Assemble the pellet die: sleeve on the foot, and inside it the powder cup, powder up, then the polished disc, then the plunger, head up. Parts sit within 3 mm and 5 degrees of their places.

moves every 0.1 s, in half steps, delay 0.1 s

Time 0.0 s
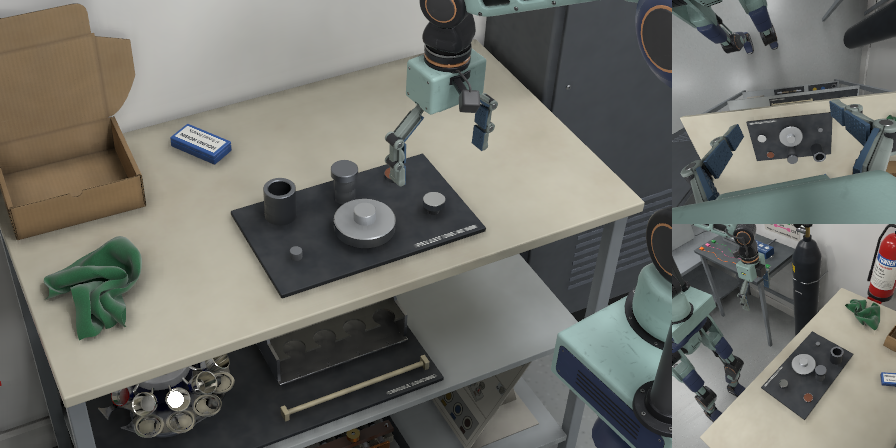C541 R541753575501600500417501445138e611654534

hold
B505503500
B516510500
B528518500
B535522500
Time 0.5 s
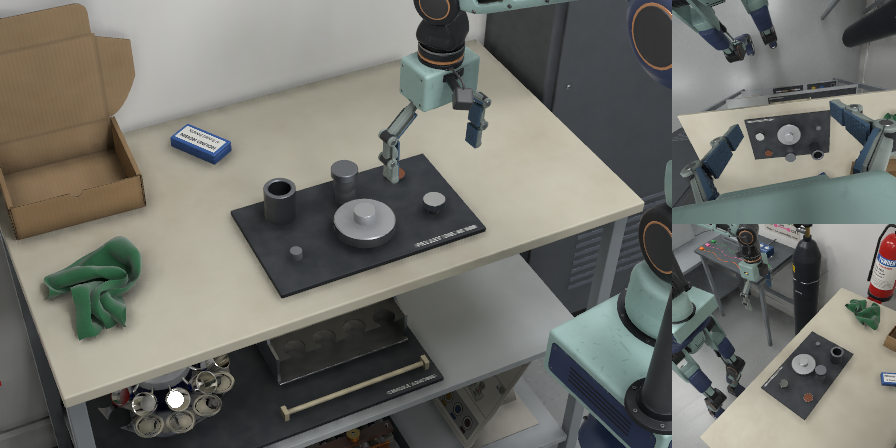C541 R536753577500600500417501445138e608654535

B533520500
B523514500
B509506500
hold
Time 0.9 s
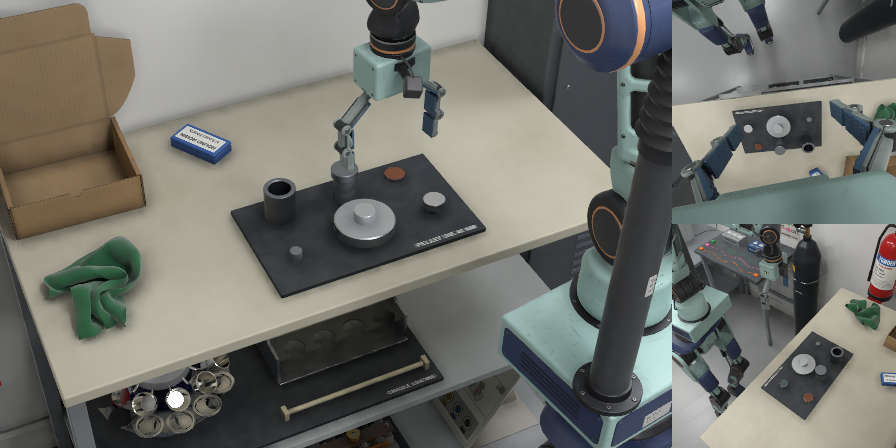C541 R522754584501600500417501445138e594654542

hold
hold
hold
hold
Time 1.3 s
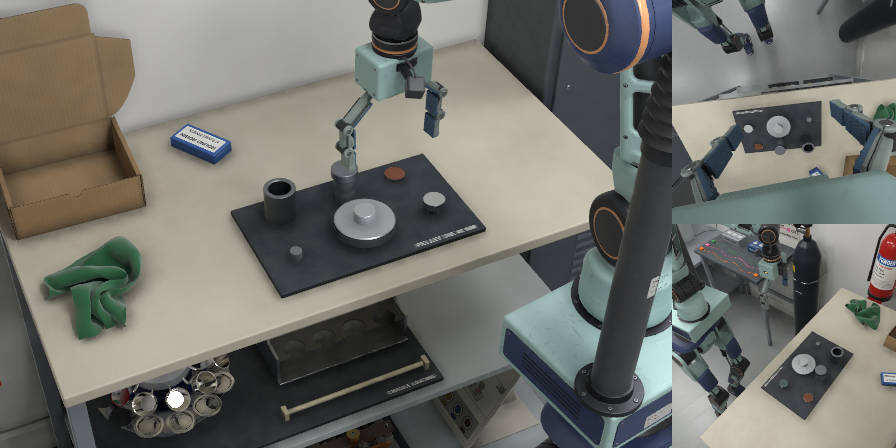C541 R523754584501600500417501445138e594654542

R498502504500500500489
R484508520
R467518538499500503477
R448530556
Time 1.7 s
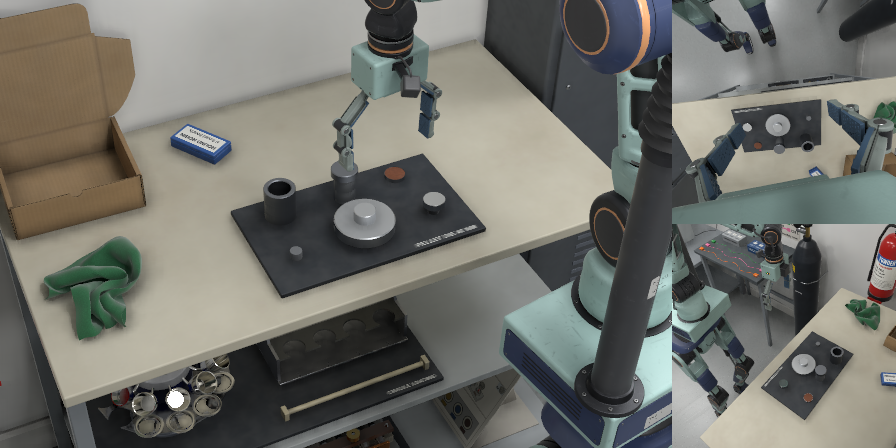C541 R521755586501600500417501445128e593654544

R440540569500500500482
R436546574
R436548571501500502482
R438550570
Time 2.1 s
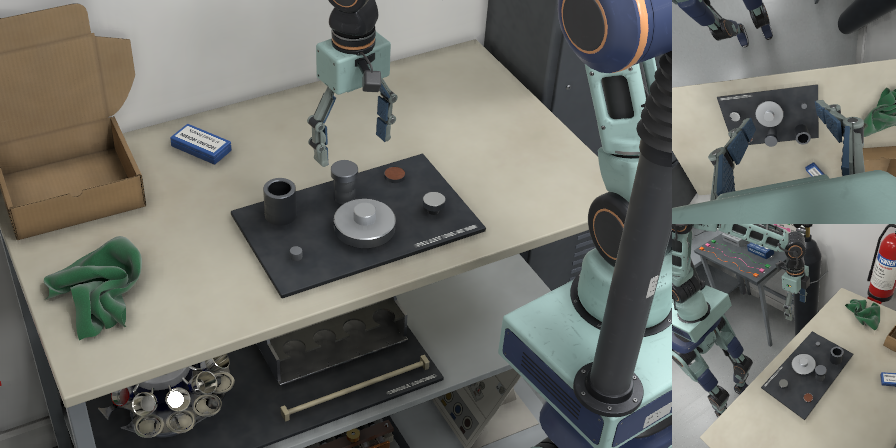C541 R507764601501600499417500444102e582661562

R436552571501500502482
R437556573
R440560569
R442562565
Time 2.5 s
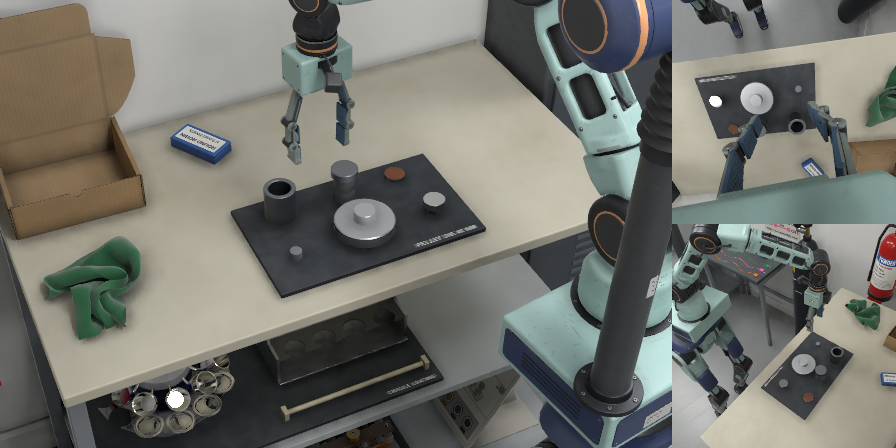C541 R494776617501600499417500445080e568674578

R444566564
R448572559
R452578554
R460580545
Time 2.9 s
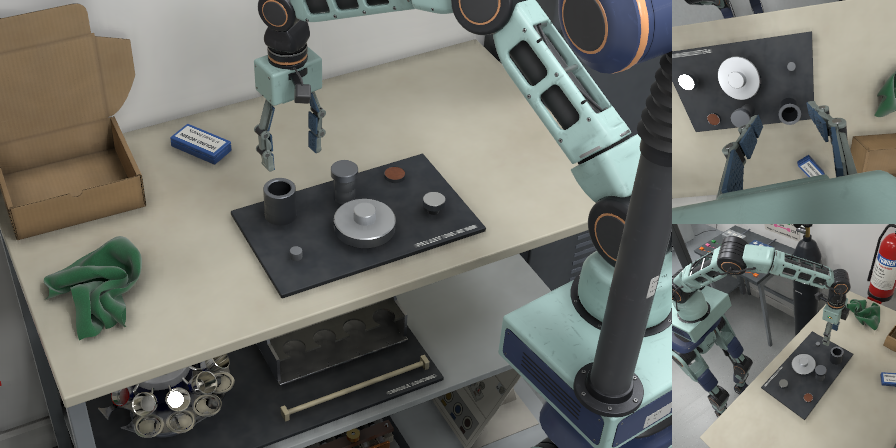C541 R482791630501600499417500444080e555692588

R470576535
R482560521
R491540508e498526511
R497518502
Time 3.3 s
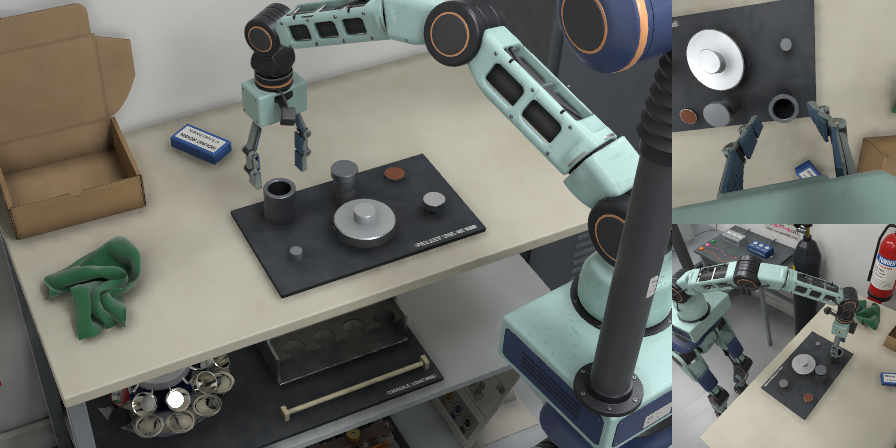C541 R477806637501600499417500444080e547708593

hold
hold
R500500500
hold
R502508499
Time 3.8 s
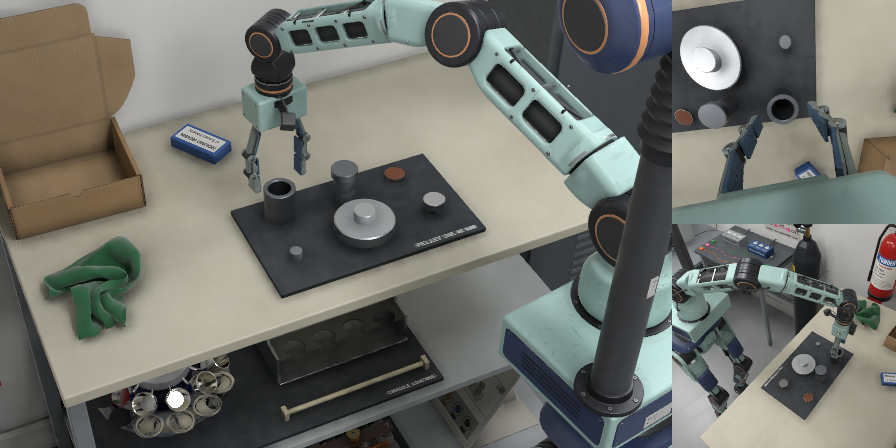C541 R477807637500600500417500444080e548709594

R503520498
R503530498
R502534499
R502530499
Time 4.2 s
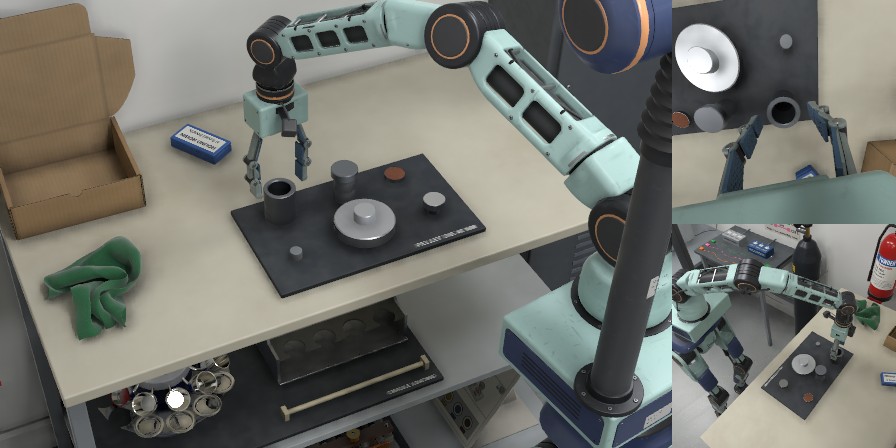C541 R477811636500600500417500444080e548710594

R500522500
R500512500
hold
hold
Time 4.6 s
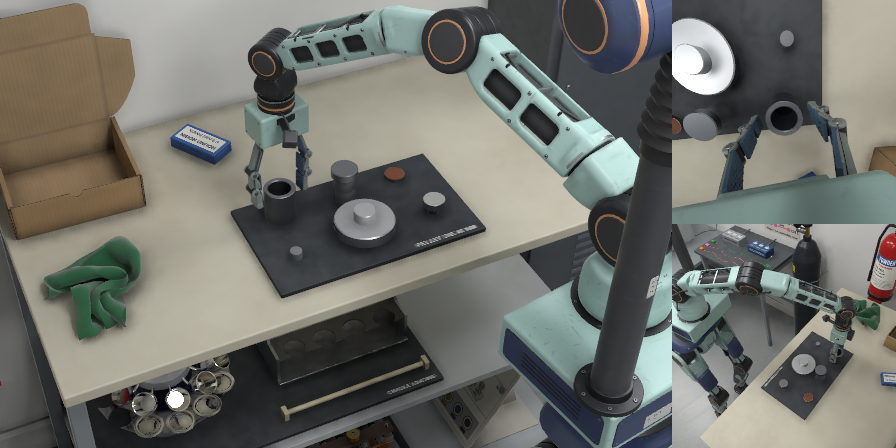C541 R477816636500600500417500444080e547713595

R500500500500500500465
hold
hold
hold
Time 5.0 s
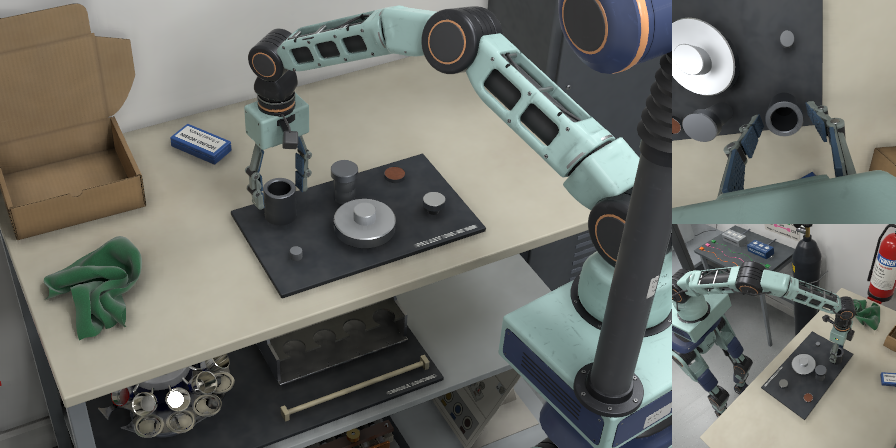C541 R477816636500600500417500444072e547713595

hold
hold
R502496499
R512476497
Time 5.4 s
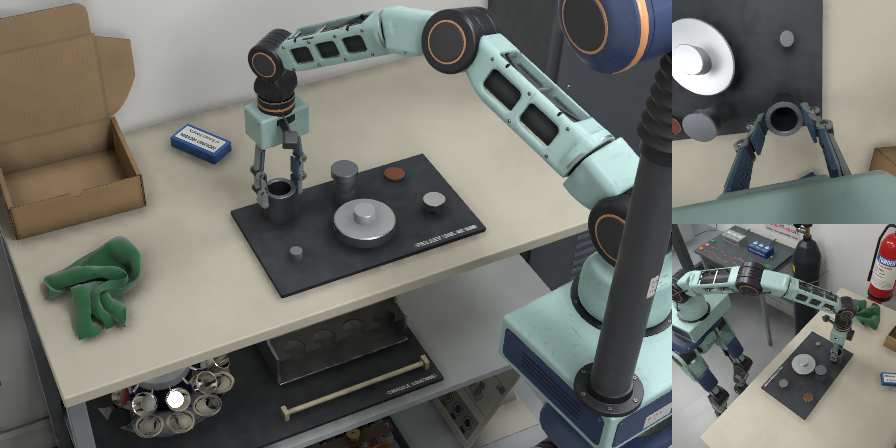C541 R477816636500600500417500444057e547713595

R529454493
R556436488
R583436481
R599446477
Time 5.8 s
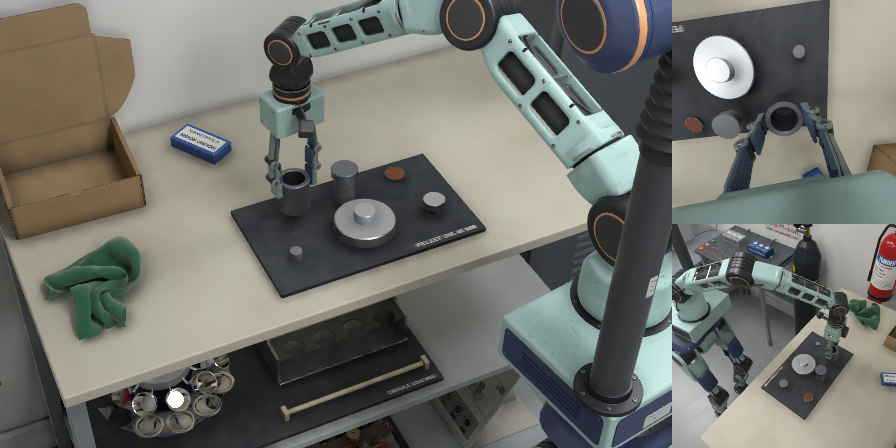C541 R486808634500600500417500444057e553702594

R603460475
R599476477
R589488479499500498500
R562502486
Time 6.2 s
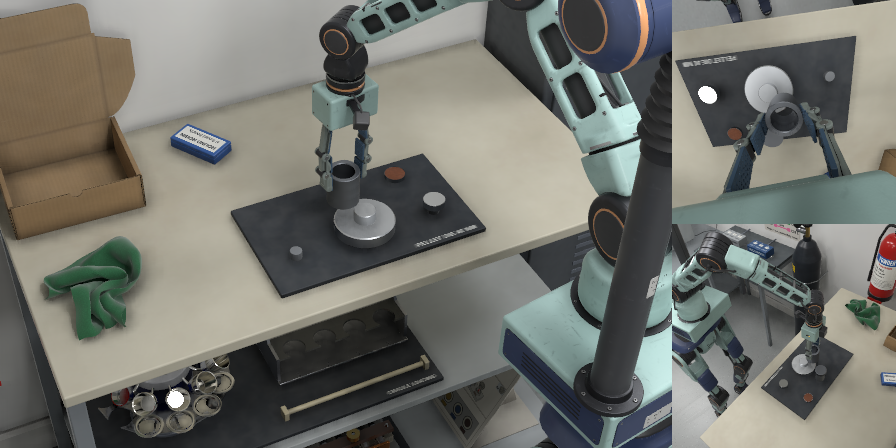C541 R508801629499600500417500444057e569684590

R537512491
R515508498
hold
R500496500
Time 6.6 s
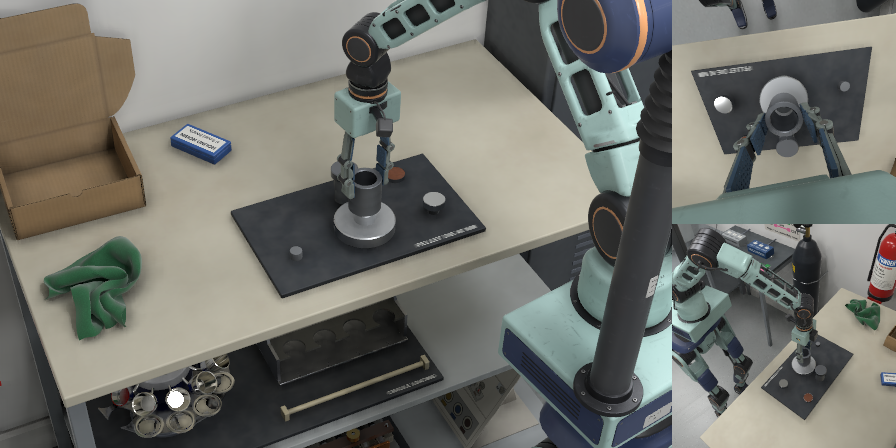C541 R515803627500600500417500444057e573680589

hold
hold
hold
R502496499
R502498496
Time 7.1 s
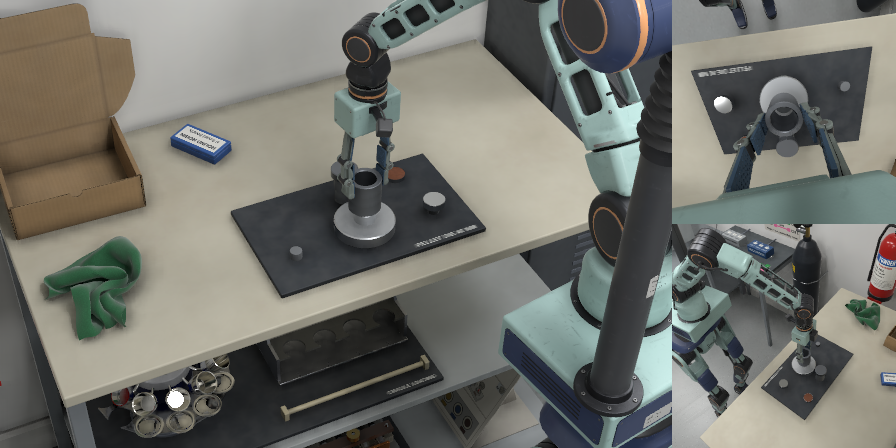C541 R515803627500600500417500444057e573680589

R502500496
R501502497
R501506497
R500506500
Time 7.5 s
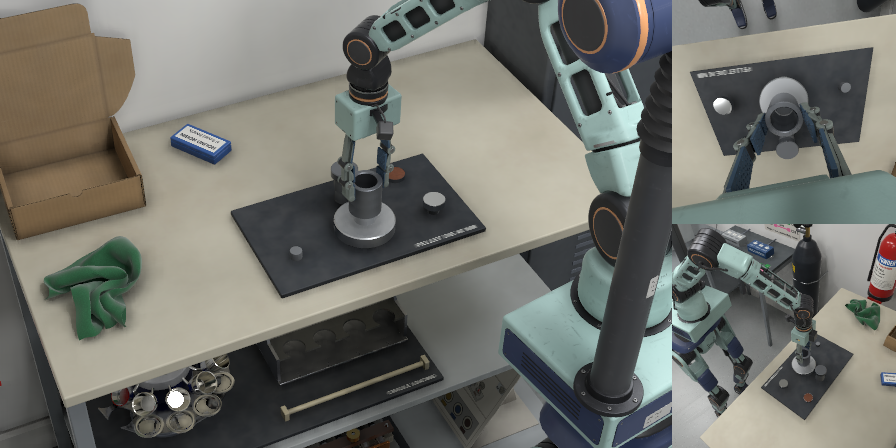C541 R515805627500600500417500444057e573680589

R500504500
R500504500
R502506499
R500506500
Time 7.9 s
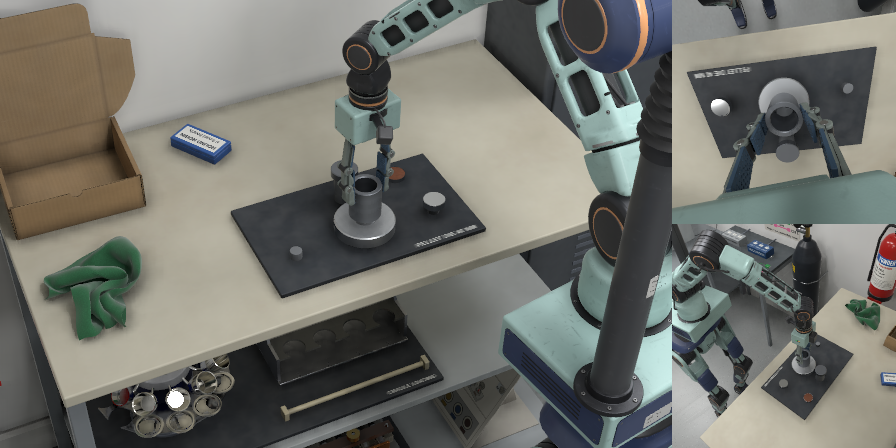C541 R515807627500600500417500444057e572681589

R500504500
R500504500
R502506499
R502506499
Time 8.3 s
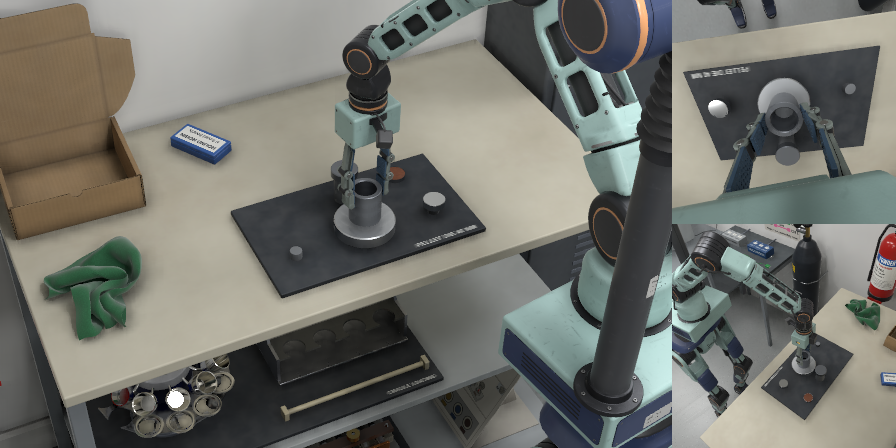C541 R515809627500600500417500444057e572682590

R500502500
R500500500
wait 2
R500504500500500500523
R500502500
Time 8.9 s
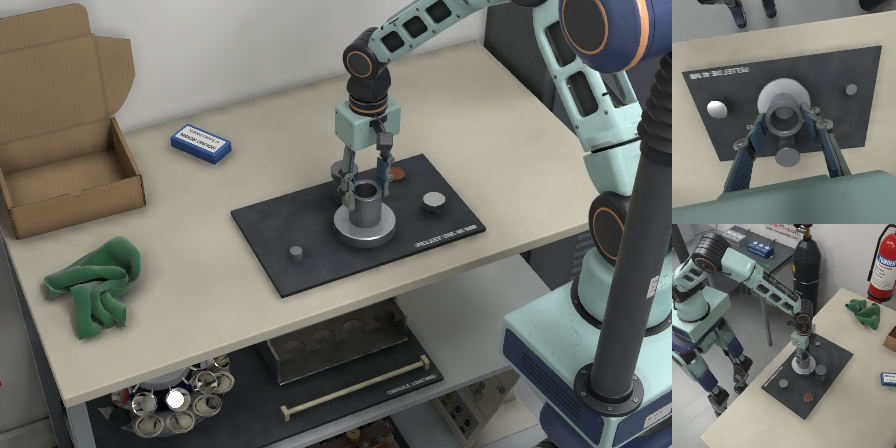C541 R515810627500600500417500444057e571683590

R500500500
R500494500
R501476502e514490496
R504456507e521482492
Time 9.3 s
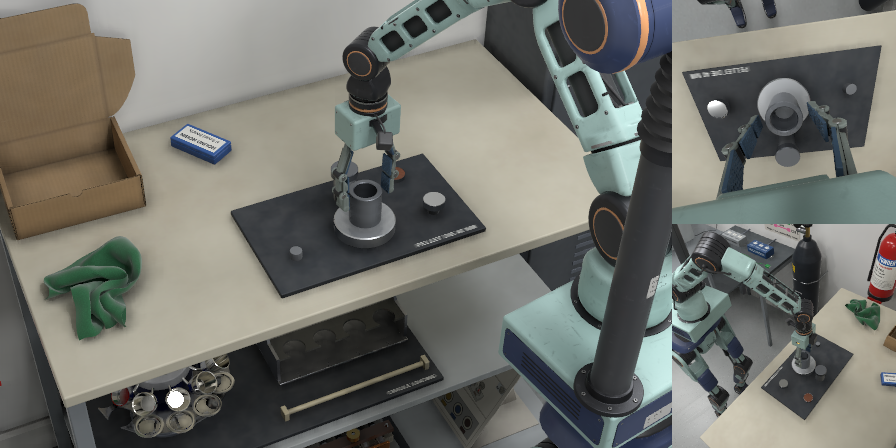C541 R515809627500600500417500444080e571683590

R514442529e525482494
R522440553e527488502
R529468572e525508520
R532500584
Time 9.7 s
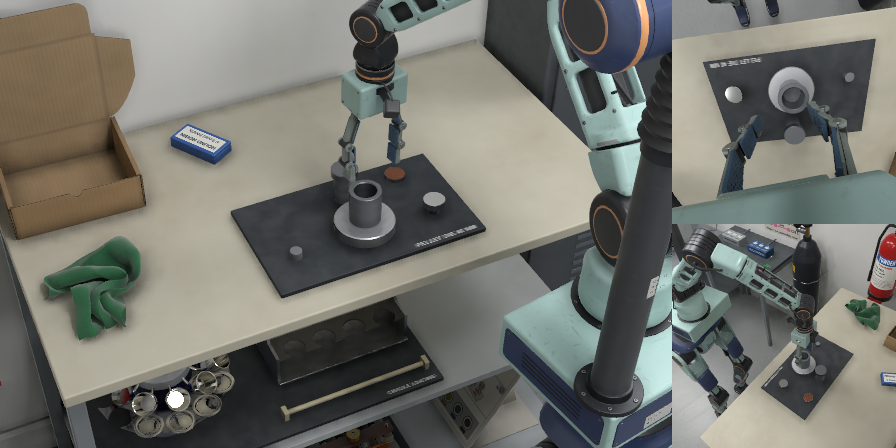C541 R519797635500600500417500444080e577679589

R533528586
R534544583
R530558573
R527564568503500501500
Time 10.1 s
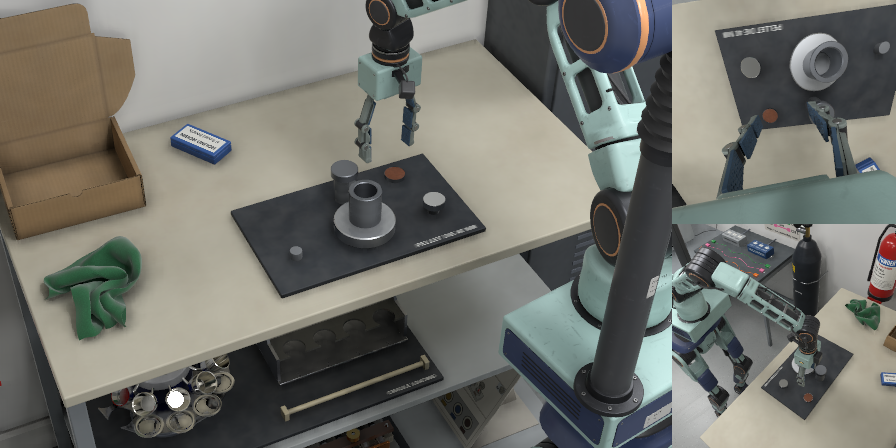C541 R526804653500600499417500444080e579688599

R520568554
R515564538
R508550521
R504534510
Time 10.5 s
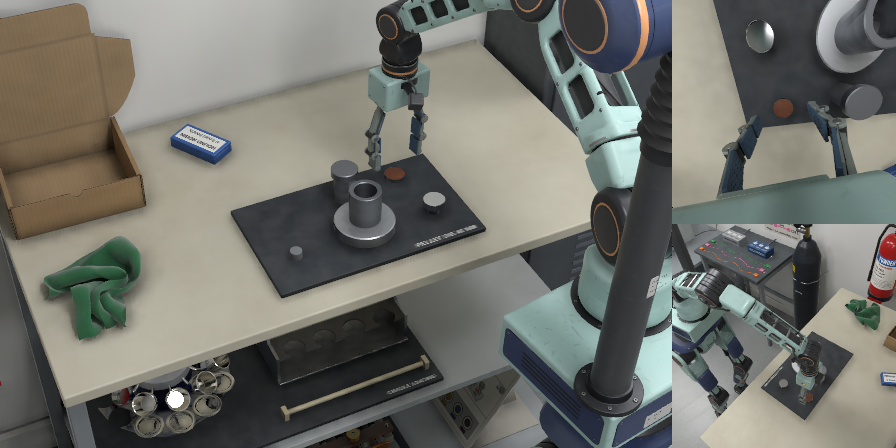C541 R530818664500600499417500444080e579700607

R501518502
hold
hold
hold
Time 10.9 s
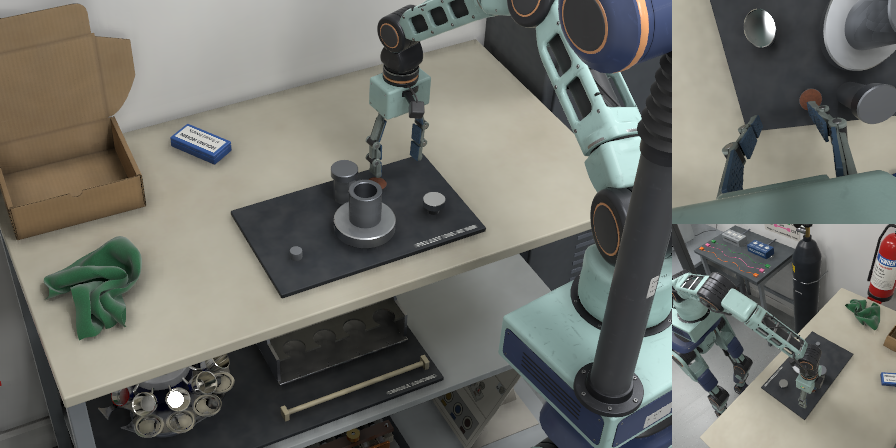C541 R531821664500600500417500444080e578703608

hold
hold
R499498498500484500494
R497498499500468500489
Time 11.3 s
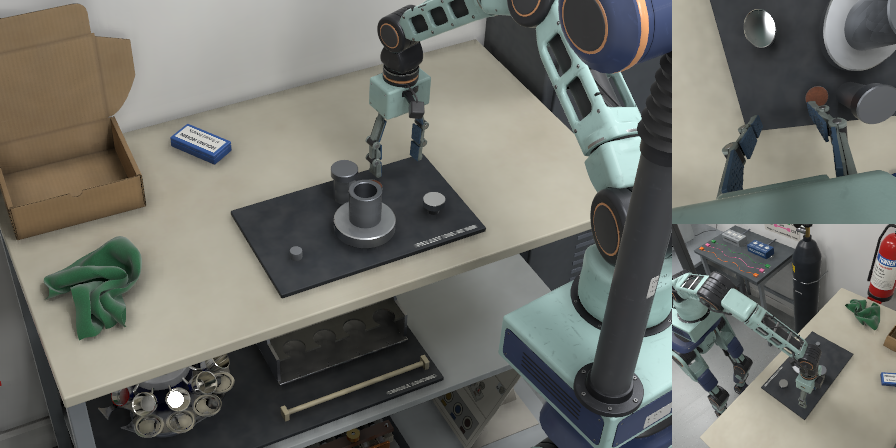C541 R531821664500600500418500443080e578703608

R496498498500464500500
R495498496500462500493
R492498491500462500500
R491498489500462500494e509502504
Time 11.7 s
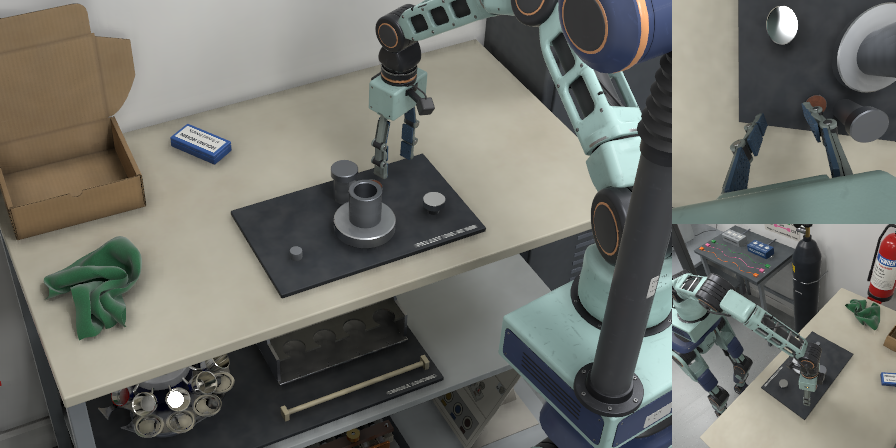C541 R529821663500600500437500422063e580703609

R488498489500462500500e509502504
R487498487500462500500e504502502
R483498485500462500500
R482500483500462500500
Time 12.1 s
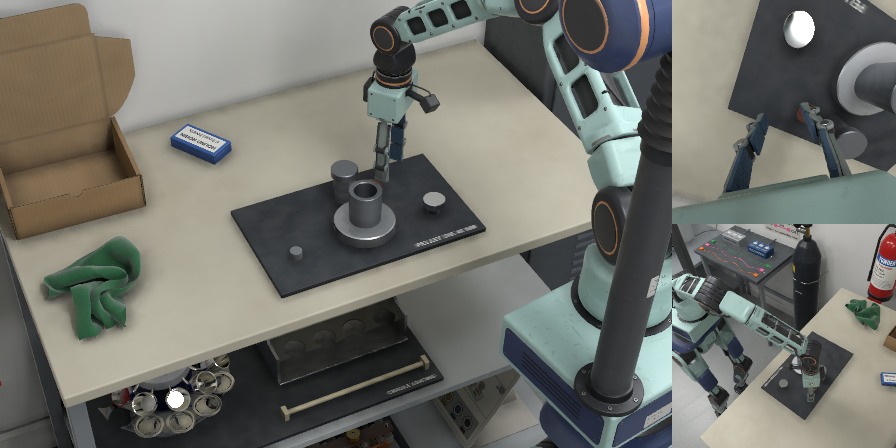C541 R527820660500600500463500407058e581704610

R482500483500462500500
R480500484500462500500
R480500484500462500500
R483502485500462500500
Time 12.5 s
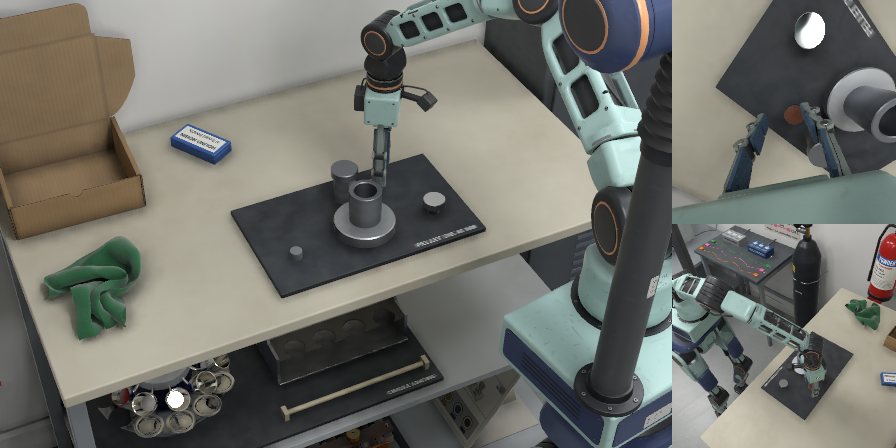C541 R523820657500600500491500400058e580704610

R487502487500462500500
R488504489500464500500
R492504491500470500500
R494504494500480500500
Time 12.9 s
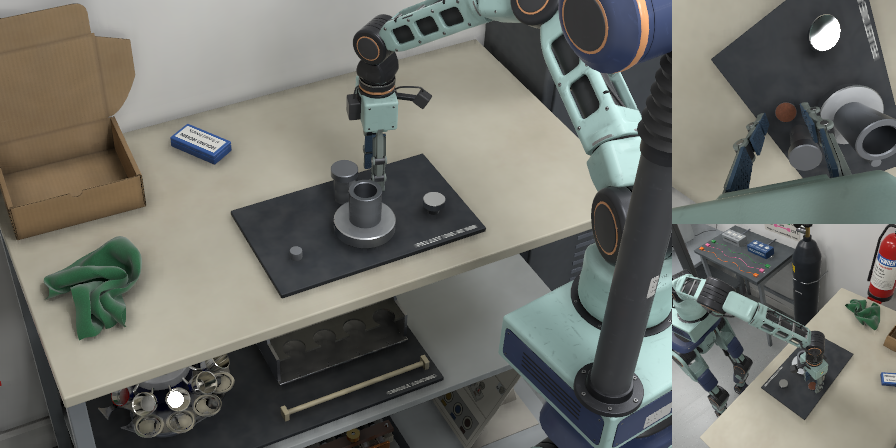C541 R520821654500600500519500402058e580705610

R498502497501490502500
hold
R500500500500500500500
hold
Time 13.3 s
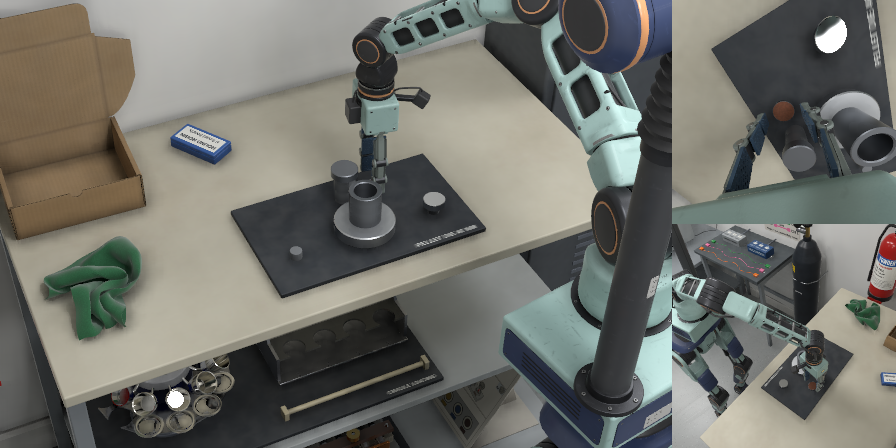C541 R519821653500600500526500403058e580705610

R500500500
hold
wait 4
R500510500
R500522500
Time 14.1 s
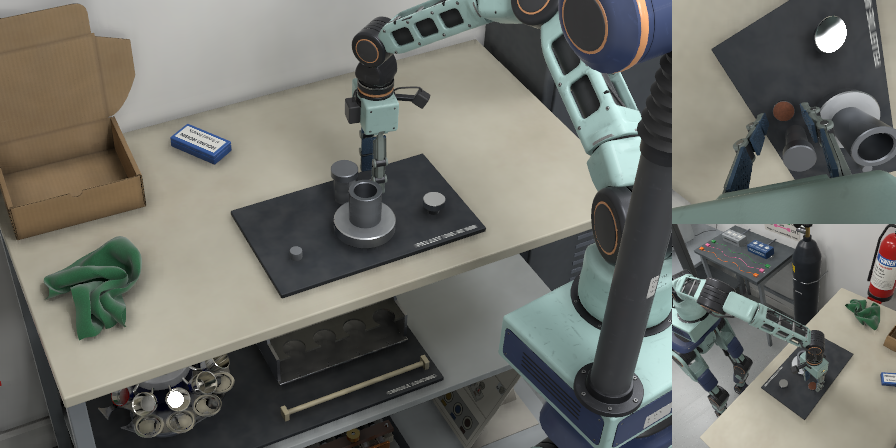C541 R519821654500600500526500403058e580705610

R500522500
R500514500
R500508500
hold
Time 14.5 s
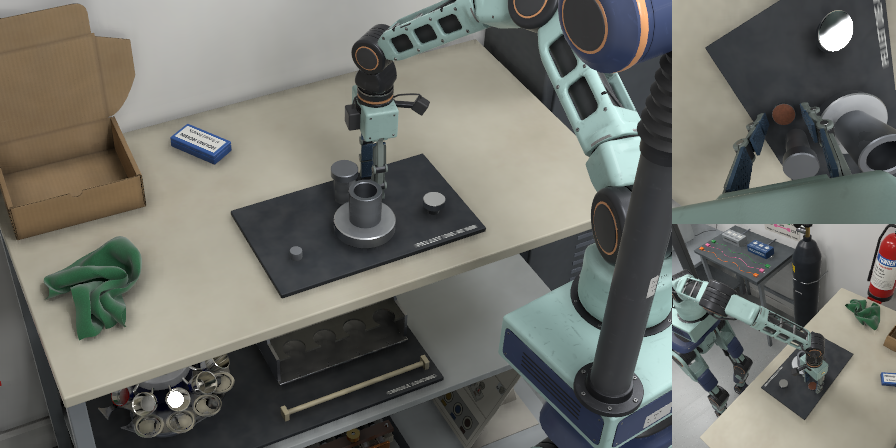C541 R519825653500600500526500403058e579707611

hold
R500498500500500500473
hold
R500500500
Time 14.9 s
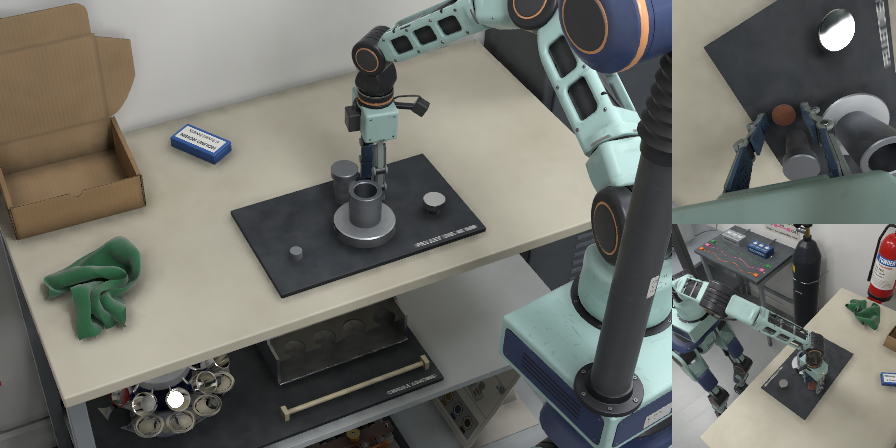C541 R519825654500600500526500403056e579707611

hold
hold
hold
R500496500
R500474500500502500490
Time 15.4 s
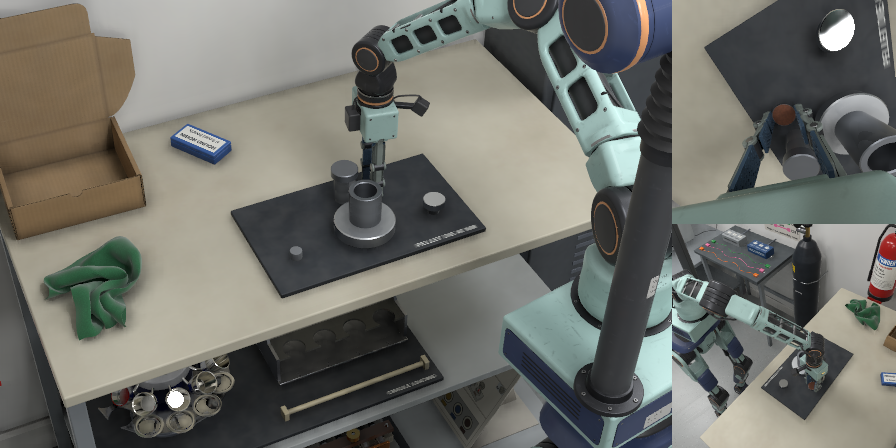C541 R519825654500600500526500403038e579707611

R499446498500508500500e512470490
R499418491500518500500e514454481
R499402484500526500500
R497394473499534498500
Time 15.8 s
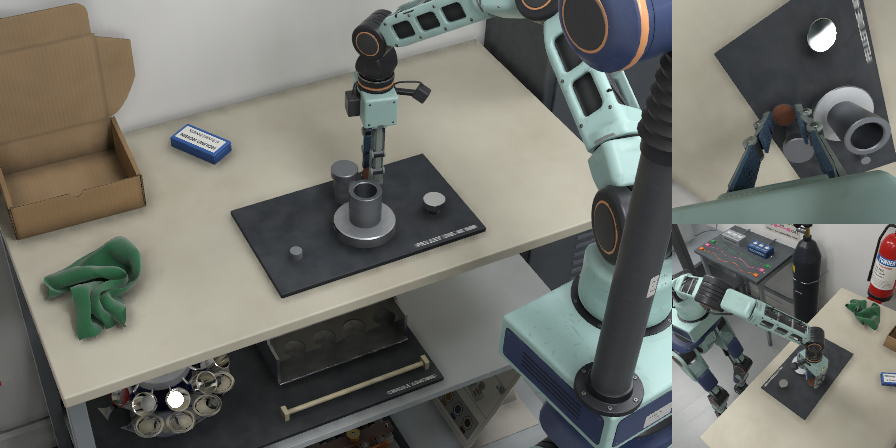C541 R519815653500600500519500402038e581701608

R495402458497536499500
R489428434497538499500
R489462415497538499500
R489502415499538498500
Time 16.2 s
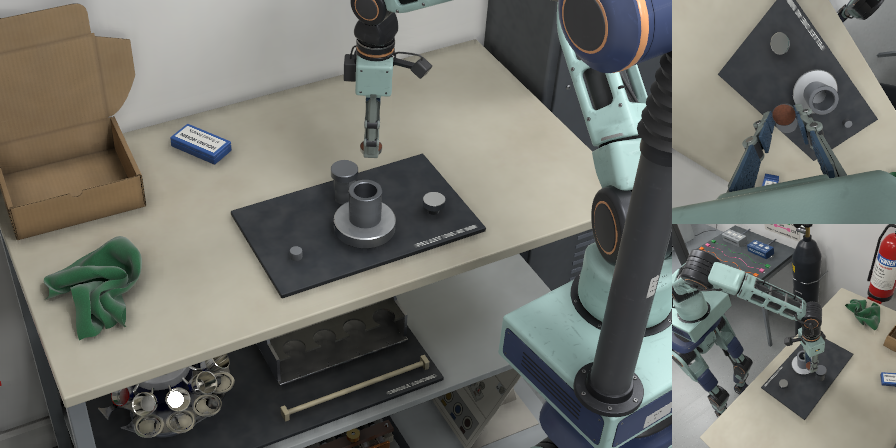C541 R518794643500600500492500400038e583686598

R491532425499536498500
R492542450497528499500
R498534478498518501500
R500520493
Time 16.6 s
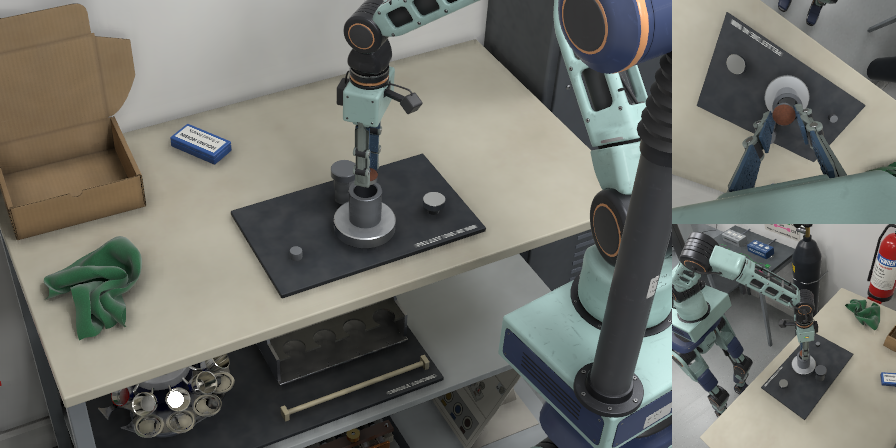C541 R516799628500600500466501406038e579680591

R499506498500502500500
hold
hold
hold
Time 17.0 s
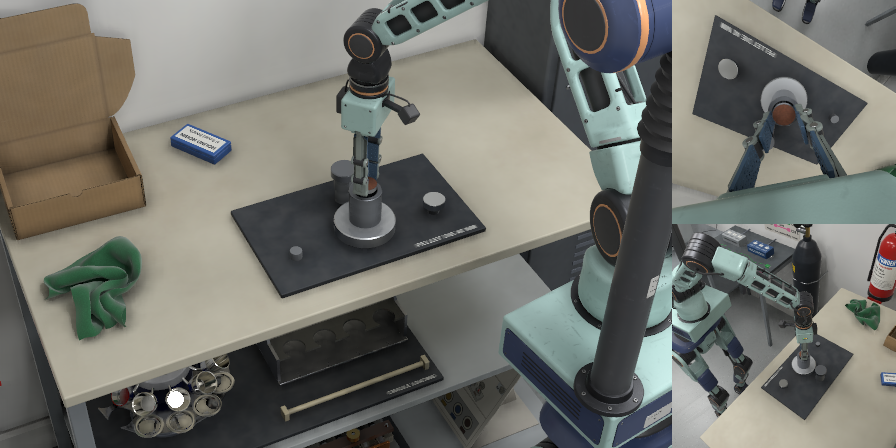C541 R516801627500600500463500407038e578681592

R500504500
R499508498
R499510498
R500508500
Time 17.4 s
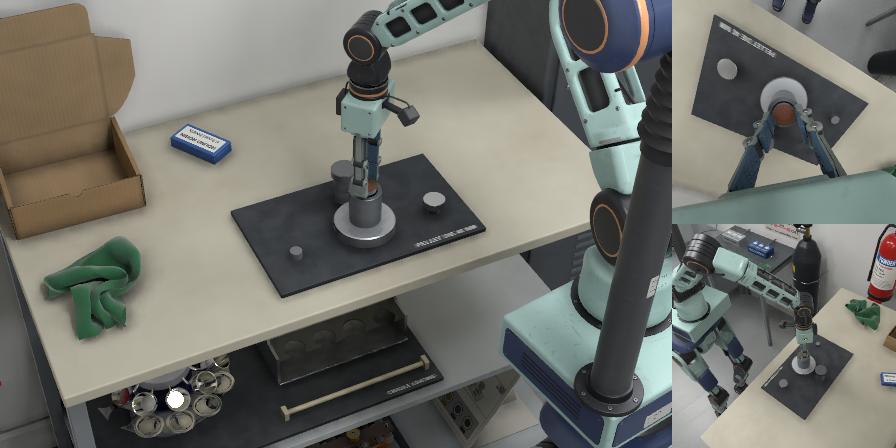C541 R515802626500600500463500407038e578681592

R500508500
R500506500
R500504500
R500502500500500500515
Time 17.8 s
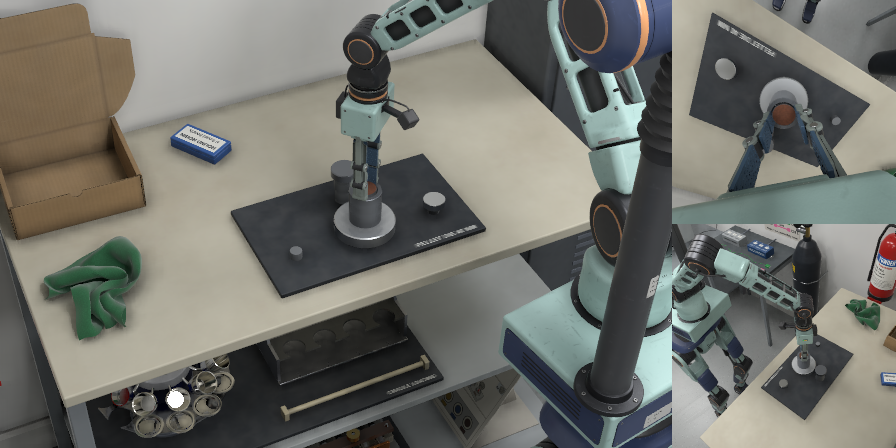C541 R515804627500600500463500407038e577682592

hold
hold
hold
hold
